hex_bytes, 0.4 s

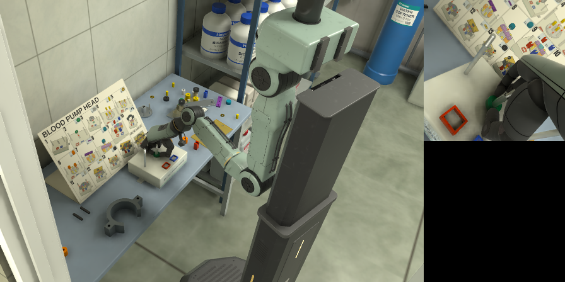R -105 1196 1188, -3 100 1, -98 -3 20, 12, tips 22 35 128, 24 77 130, 8 54 76, -13 52 68. Base. Camera 1257, 7 68 73, 100 -10 0

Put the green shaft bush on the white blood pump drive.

8017FF804800800800E6980D7CE81B7EB850824800800800800800800800800800
